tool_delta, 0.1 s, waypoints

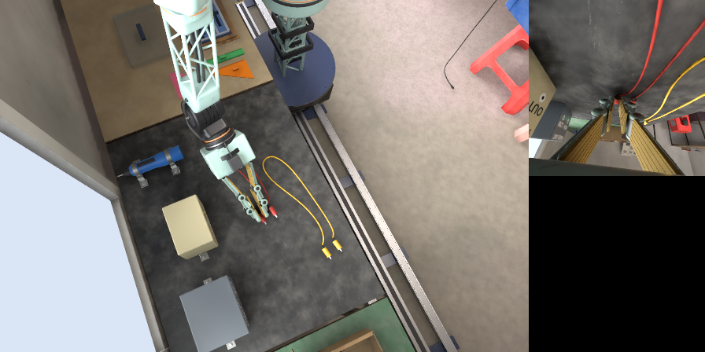R -21 1014 242, 41 65 -64, 84 0 54, 13. Camera 1045, 0 94 33, 100 0 0

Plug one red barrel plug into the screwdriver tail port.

R486500484502500500487
